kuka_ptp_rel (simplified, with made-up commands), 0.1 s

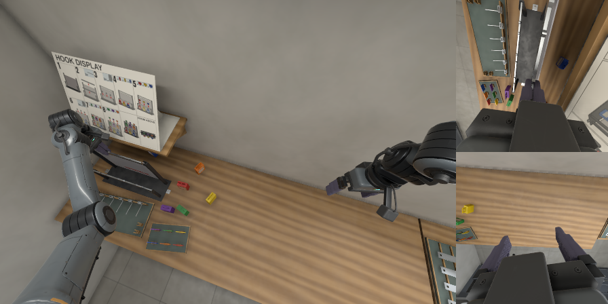R joints -34 127 24 125 -60 16 148, 392 -349 486, 0 0 -100, 0 -100 0, 94. L joints 36 21 26 60 -1 -102 44, 551 571 332, 0 -1 -100, 97 -24 0, 6. Torso joints 691. Head 4 62. Camera 225 4 1006, 47 3 -88, 7 -100 0

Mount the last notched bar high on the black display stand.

L: PTP_REL {A1 0.37, A2 0.06, A3 -0.26, A4 -0.72, A5 0.04, A6 0.40, A7 0.12}
L: GRIP(0.0)
